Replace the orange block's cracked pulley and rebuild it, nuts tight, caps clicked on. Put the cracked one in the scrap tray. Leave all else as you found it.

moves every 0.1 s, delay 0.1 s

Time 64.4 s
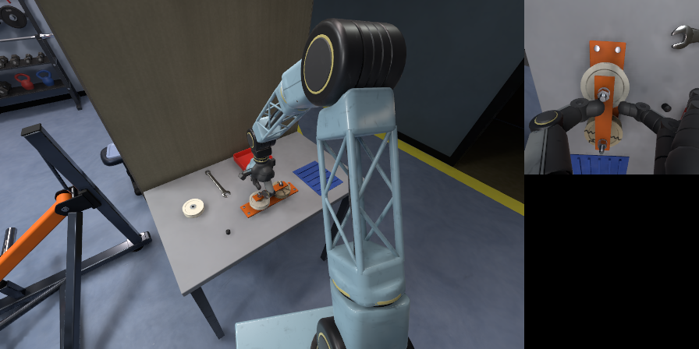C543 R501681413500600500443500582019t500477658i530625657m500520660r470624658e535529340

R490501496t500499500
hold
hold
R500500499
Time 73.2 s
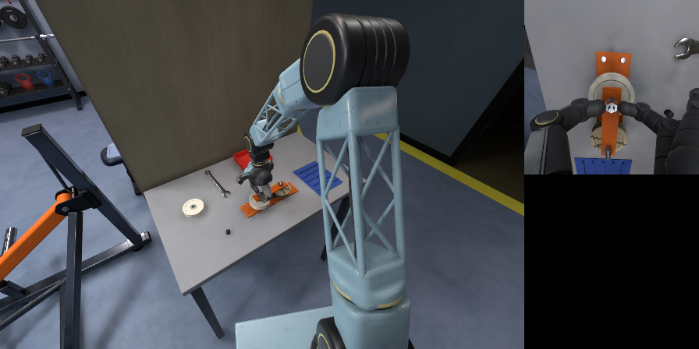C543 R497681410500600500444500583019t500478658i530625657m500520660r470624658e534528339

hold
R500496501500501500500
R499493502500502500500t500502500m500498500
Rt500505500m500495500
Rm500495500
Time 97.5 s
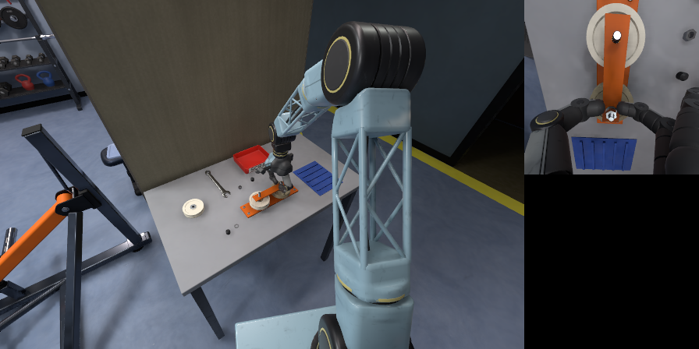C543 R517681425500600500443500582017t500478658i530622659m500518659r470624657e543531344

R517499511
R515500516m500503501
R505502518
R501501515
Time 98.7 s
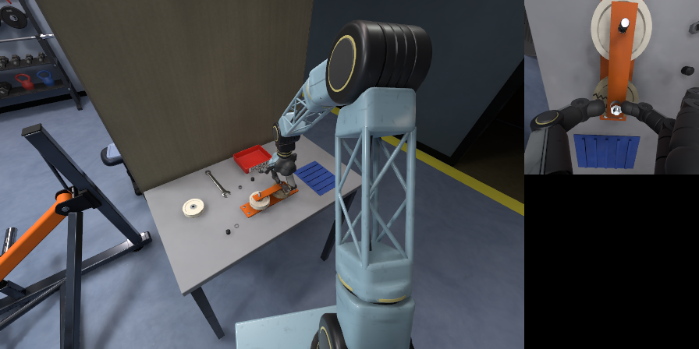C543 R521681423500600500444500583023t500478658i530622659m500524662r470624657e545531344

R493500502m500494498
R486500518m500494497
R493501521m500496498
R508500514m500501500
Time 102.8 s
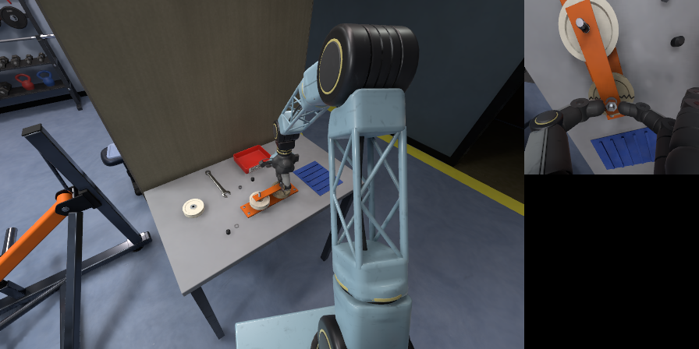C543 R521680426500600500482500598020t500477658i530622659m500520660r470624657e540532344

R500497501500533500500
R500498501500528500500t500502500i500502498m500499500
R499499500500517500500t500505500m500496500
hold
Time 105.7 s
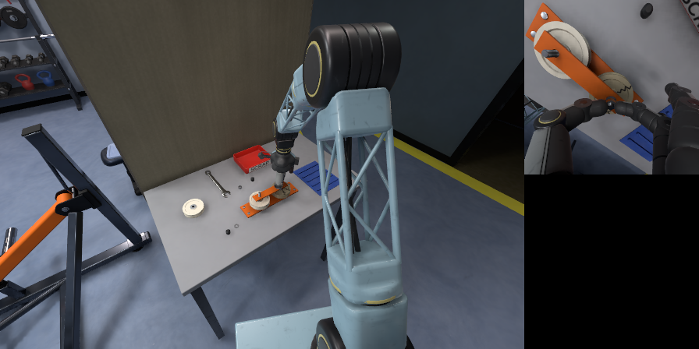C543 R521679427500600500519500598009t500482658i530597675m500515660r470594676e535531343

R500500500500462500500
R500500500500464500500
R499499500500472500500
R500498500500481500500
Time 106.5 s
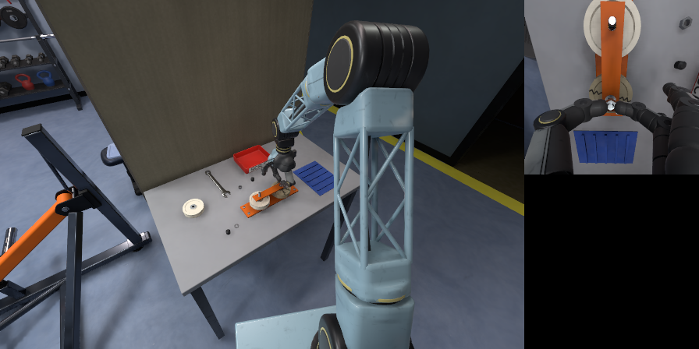C543 R521678426500600500445500583009t500482658i530594676m500514660r470594676e544531344

hold
hold
hold
R500493500
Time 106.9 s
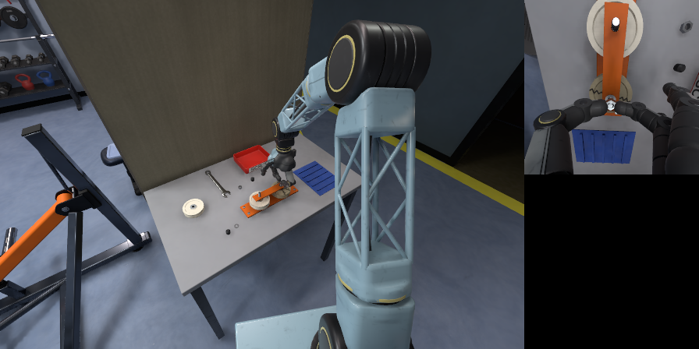C543 R521677426500600500443500582009t500482658i530594676m500514660r470594676e545531344

R500485501
R501478504
R502479510
R507491527501500501500
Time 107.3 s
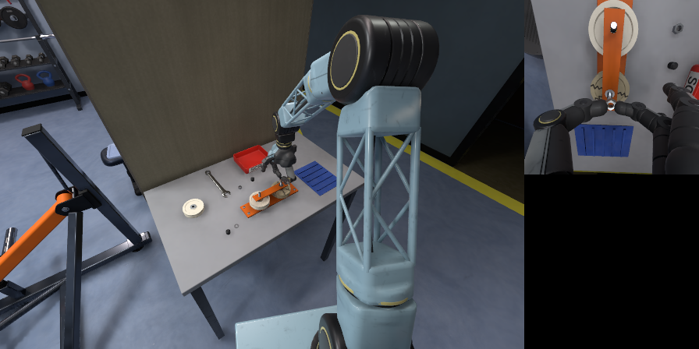C543 R521671428500600500443500582009t500482658i530594676m500514660r470594676e545529342

R511504544502500502500
R514514555502500502500
R514516557503500502500
R514516557504500502500
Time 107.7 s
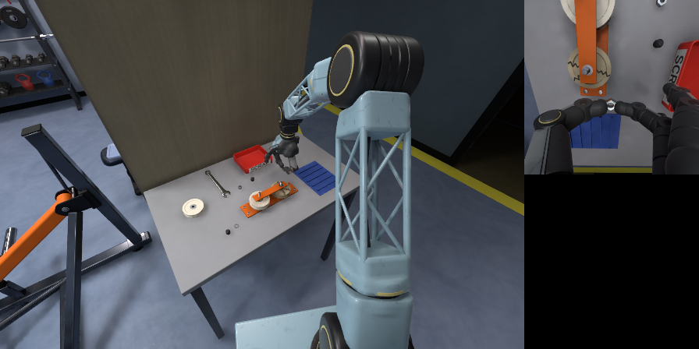C543 R525673445498600502443497582009t500482658i530594676m500514660r470594676e547536349

R514516557504500502500
R514516558504500502500
R514516557504500502500
R514519554504500502500
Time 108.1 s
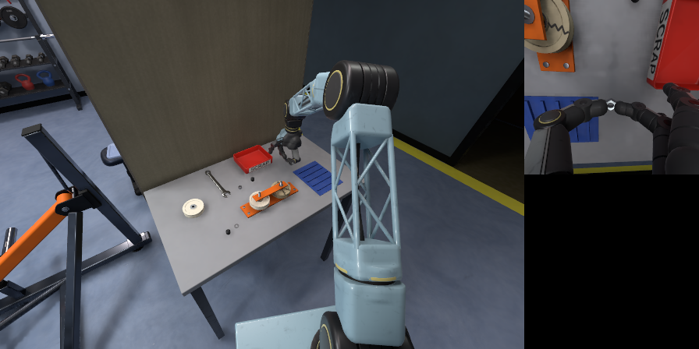C543 R531679469495600506444492582009t500482658i530594676m500514660r470594676e551551364

R512523549
R507527534503500501500
R503529517
R500525505
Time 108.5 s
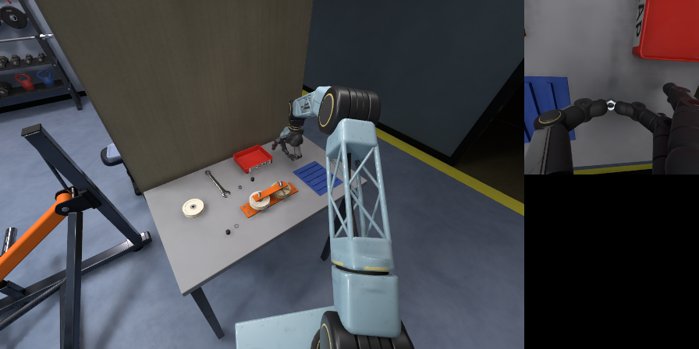C543 R535689486493599508444489582009t500482658i530594676m500514660r470594676e554568376

R500518501
R499510500
R500503499
hold
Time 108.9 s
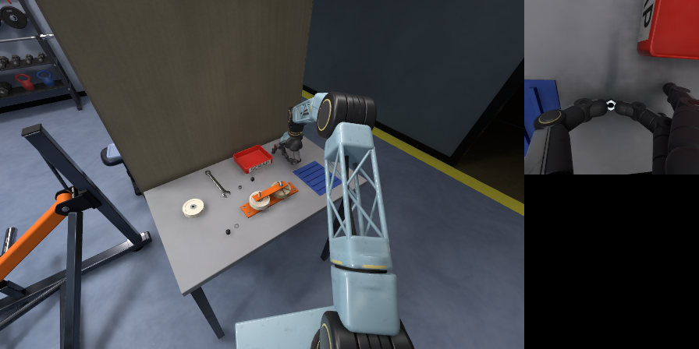C543 R535695487493599510444488582009t500482658i530594676m500514660r470594676e554573379

hold
Rt500503499m500495498
Rt500499500m500499500
Rm500501500
hold
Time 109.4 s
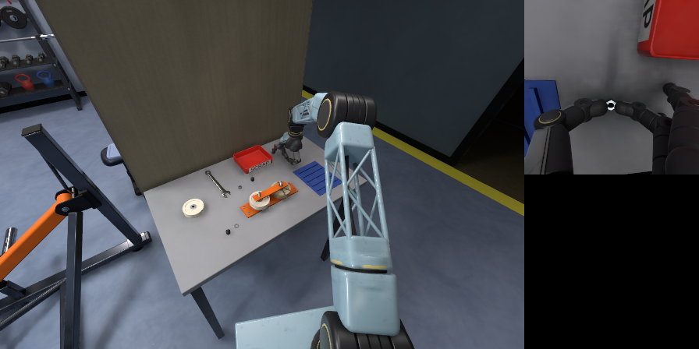C543 R535695487493599510444488582009t500482658i530594676m500515661r470594676e554573379

Rt500498500m500502500
Rt500496500i500511495m500504500r500511494
Rt500495500i500516491m500506500r500520489
Ri500521488r500520489
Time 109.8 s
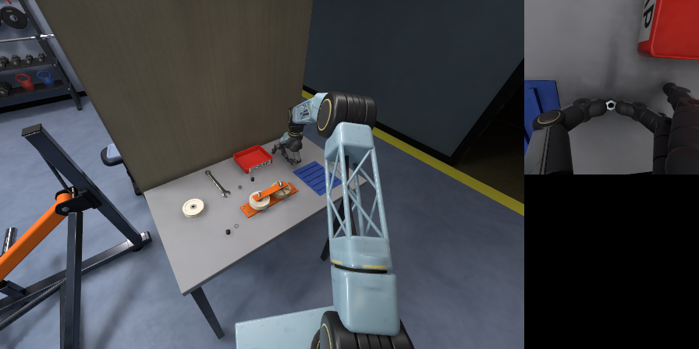C543 R535695487493599510444488582013t500480658i530596675m500516660r470596675e554573379

Ri500519487r500515490
Ri500515490r500512491
Ri500509493r500509493
Rr500507495
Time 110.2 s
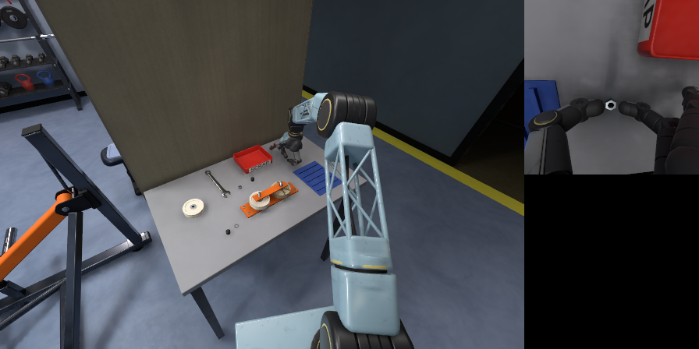C543 R535695487493599510444488582021t500476658i530620661m500521660r470618663e554573379

hold
Ri500501499r500501499
hold
Rr500502498
hold
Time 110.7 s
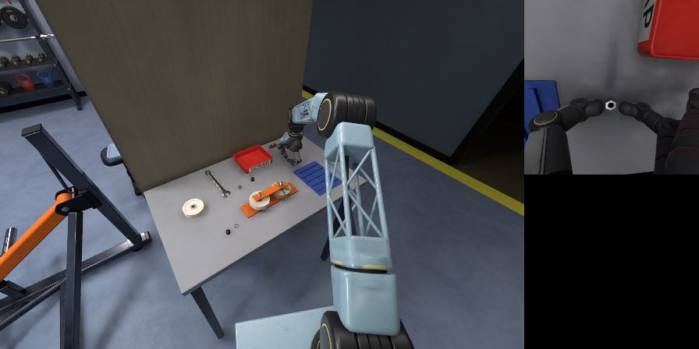C543 R535695487493599510444488582022t500476658i530624657m500521660r470623659e554573379

R500494500t500501500m500499500
R500484500t500503499i500498502m500496498r500501499
R498472493t500502500i500501500m500498500r500502498
R495464481499500499500t500501499i500499500m500498499e501469482
R492465466498500499500t500503499i500498502m500496498r500500499
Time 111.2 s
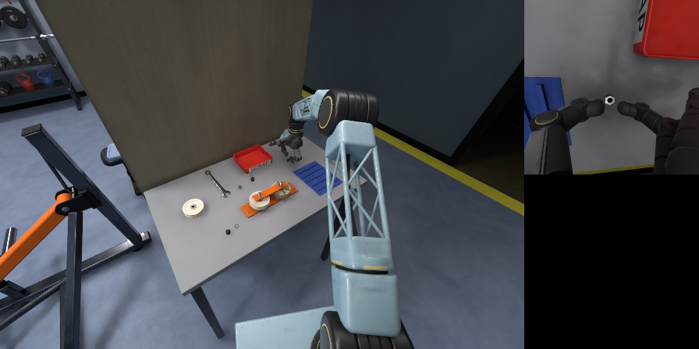C543 R535690486493599510444488582018t500477658i530624658m500519660r470622660e554569377

R489474453497500499500t500499500i500500499m500499500r500503497
R488484445497500498500t500501499i500502498m500497499r500502498
R486488443497500498500t500500501i500504496m500502502r500505496
R486488442496500498500m500502501
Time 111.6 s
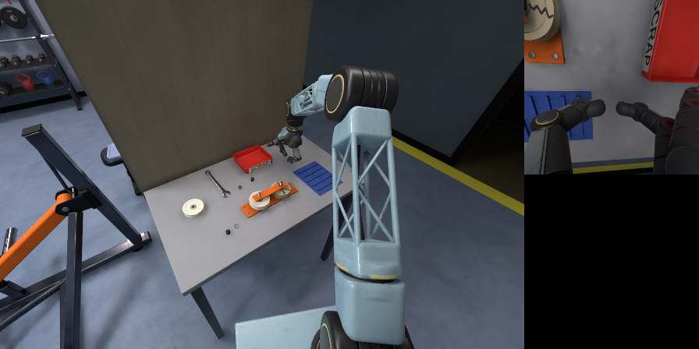C543 R531679469495600508444491582015t500478657i530620661m500517659r470620661e552552365

R487488442496500498500r500505496
R487489443496500498500r500504496
R487489443496500498500r500502498
R487490448496500498500
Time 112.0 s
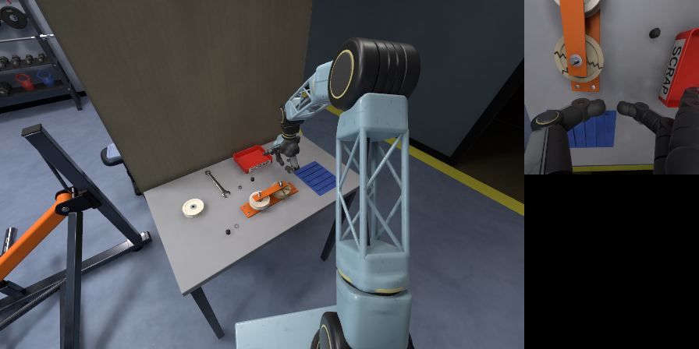C543 R526674445498600504443495582017t500478658i530621661m500519660r470624658e549537351

R489491457
R493494471497500499500
R497497486
R499500497
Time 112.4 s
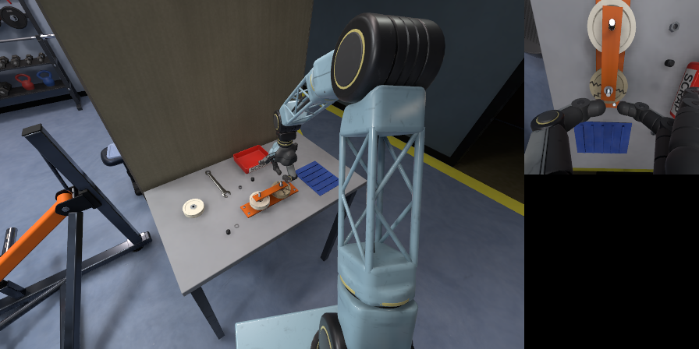C543 R522670427500600501443499582017t500478658i530621661m500519660r470625657e546528340

hold
hold
hold
hold
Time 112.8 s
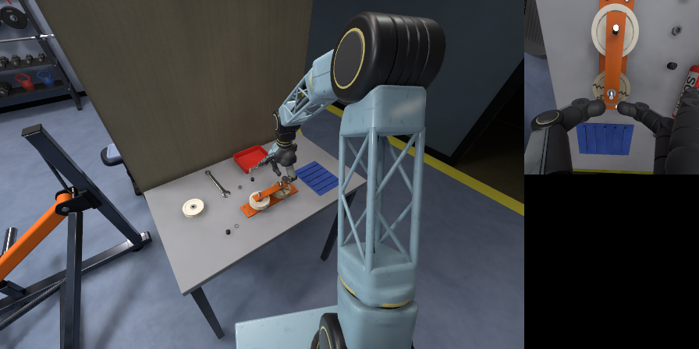C543 R521670426500600500443500582017t500478658i530621661m500519660r470625657e546528340

hold
R500507500
R500515500
R501520500
R501520500
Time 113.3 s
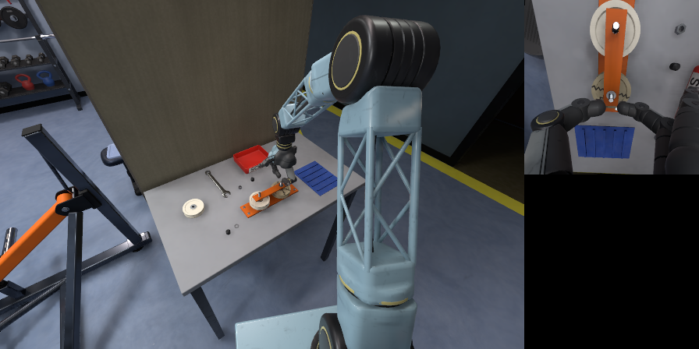C543 R521674426500600500443500582017t500478658i530621661m500519660r470625657e546529342

R500519500
R500517500
R500511500
hold
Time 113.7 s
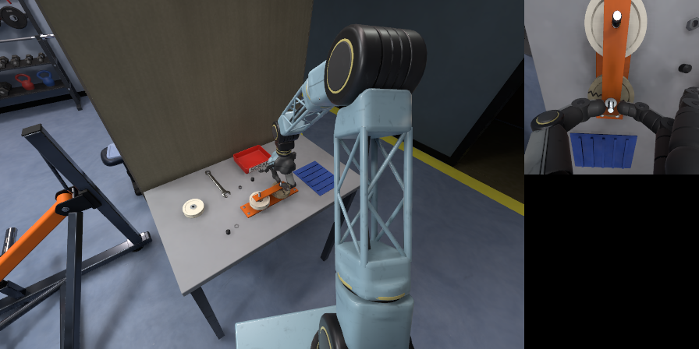C543 R521682426500600500443500582017t500478658i530621661m500519660r470625657e545533346

hold
Rt500504500i500504496m500497500
Rt500505500m500495500
Rt500505500
Rt500501500m500499500
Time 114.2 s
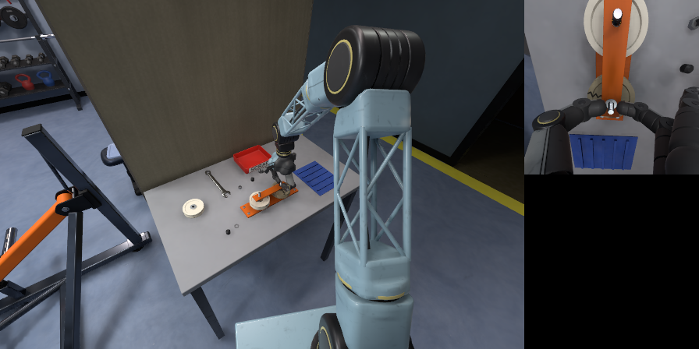C543 R521682426500600500443500582013t500481658i530620661m500517660r470625657e545533346

Rt500501498i500504497m500497498r500498501
Rt500502498i500499500m500495497r500493506
Ri500496503r500493506
Rt500503498i500492506m500494497r500492506
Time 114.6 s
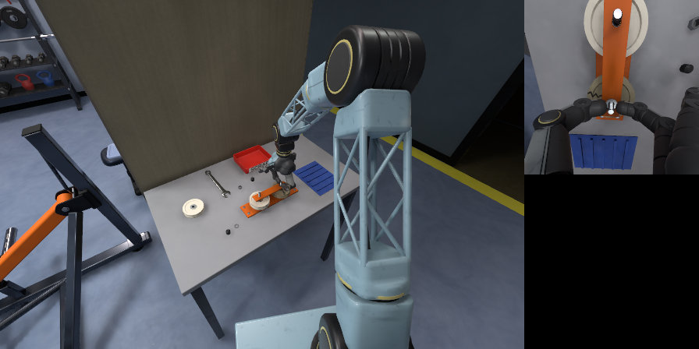C543 R521682426500600500443500582012t500481658i530621660m500517660r470622659e545533346

Ri500492506r500492506
Ri500492506r500492506
Ri500492505r500492505
R500497500i500492505r500492505
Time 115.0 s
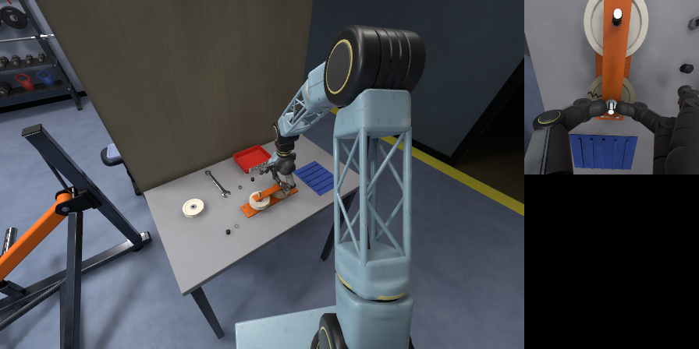C543 R521682426500600500443500582012t500481658i530613666m500516660r470614665e545533346

R500491500r500493504
R500486500i500494503r500493504
R500484500
R500484501
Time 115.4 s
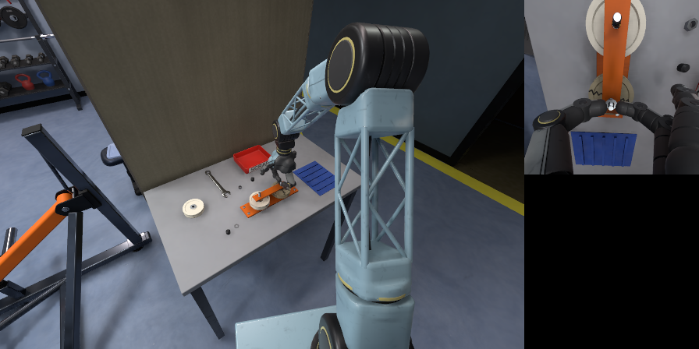C543 R521680426500600500443500582012t500481658i530605671m500516660r470605671e545532345

R500482501i500498501r500498501
R506487508501500501500
R514499521503500502500
R523514534504501503500
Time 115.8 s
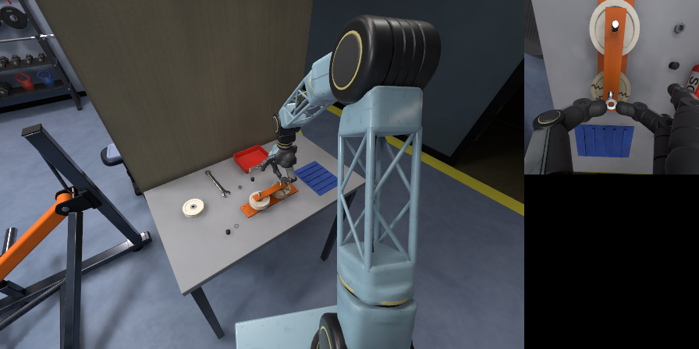C543 R522672428499600501443499582012t500481658i530601673m500516660r470601673e546529342

R527524540504501503500
R527529541505500503500
R527531541506500503500
R522531533505500503500
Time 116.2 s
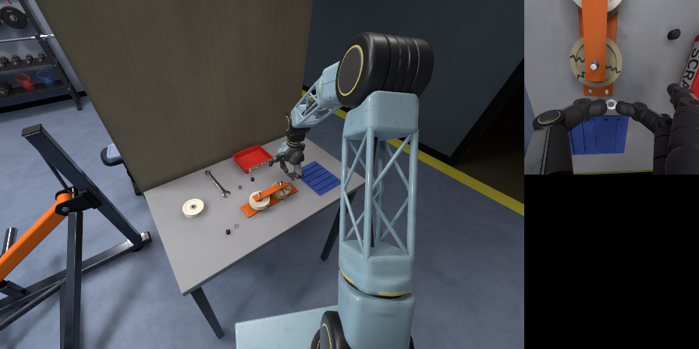C543 R532680443495600506444493582012t500481658i530600674m500516660r470600674e553538352

R513530519504500502500
R505526507
R500521501
R500513500
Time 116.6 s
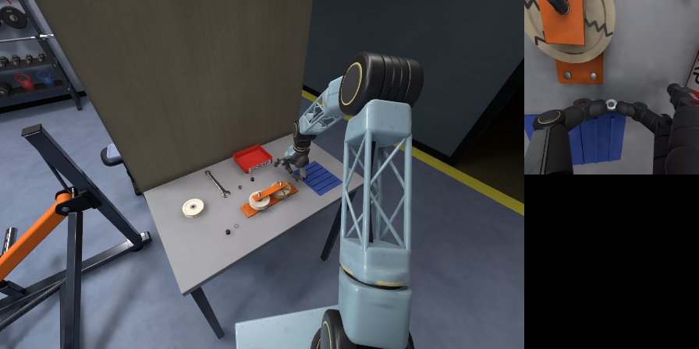C543 R538692452492599510444487582012t500481658i530600674m500516660r470600674e558547360

R500506500
R500501500
hold
hold
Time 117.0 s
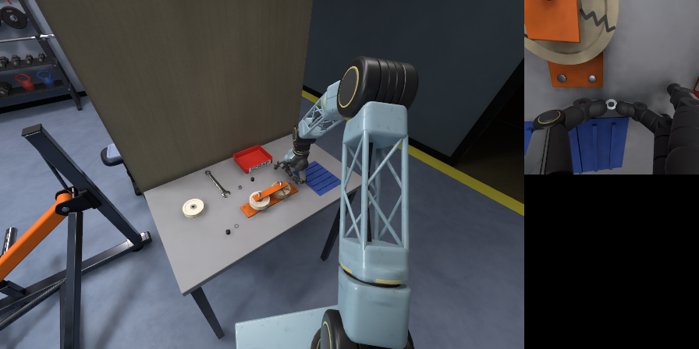C543 R538696452493599511444487582012t500481658i530600674m500516660r470600674e558548362

Rt500502499m500497499
Rt500501500m500499500
Rt500499500m500501500
hold
Rt500498500m500502500
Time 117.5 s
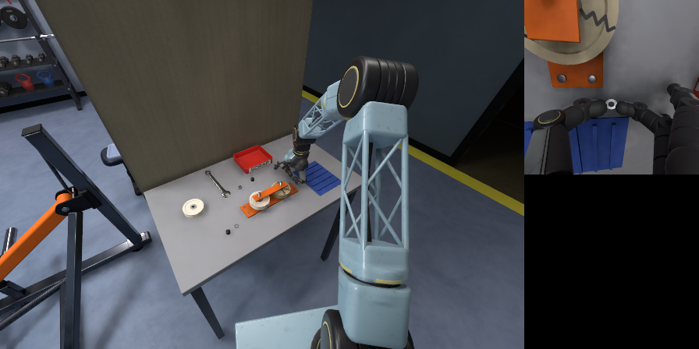C543 R538696452493599511444487582012t500481658i530600674m500516660r470600674e558548362

Rt500497500i500509495m500504500r500509495
Ri500515491r500515491
Ri500516490r500518488
Ri500515489r500515489
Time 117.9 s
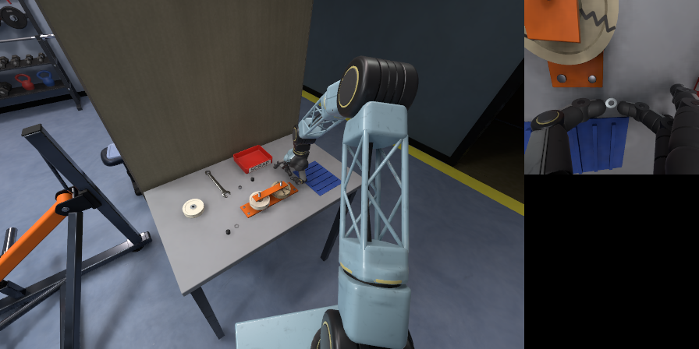C543 R538696452493599511444487582018t500478658i530607670m500520660r470607670e558548362

Ri500511492r500510492
Rr500506495
Ri500504496r500504497
Ri500502498
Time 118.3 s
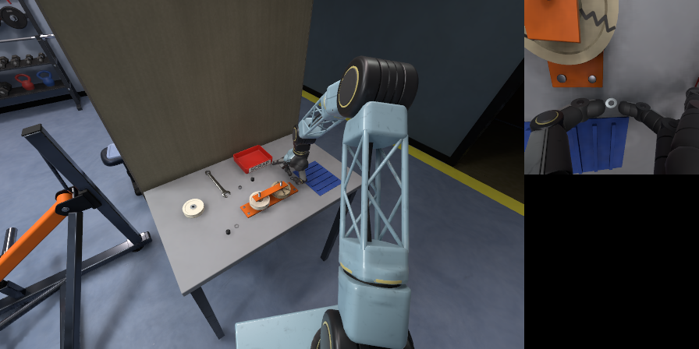C543 R538696452493599511444487582020t500478658i530622659m500521660r470622659e558548362

hold
hold
R500487500t500497500m500503500
R500473500t500493500m500507500
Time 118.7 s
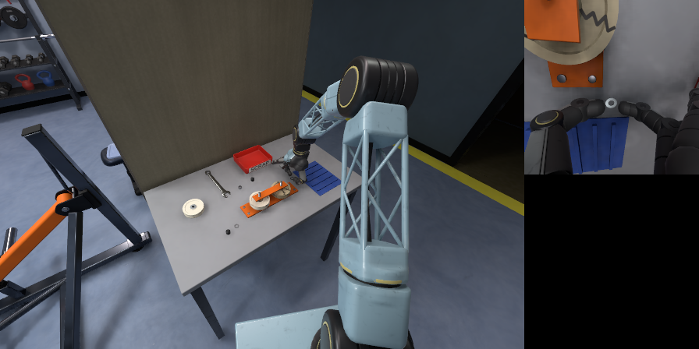C543 R538696452493599511444487582020t500477658i530624657m500521660r470625657e558548362

R498455498t500490500m500510500
R494449493499500500500t500491500
R483454480498500499500m500505500
R472467467496500498500
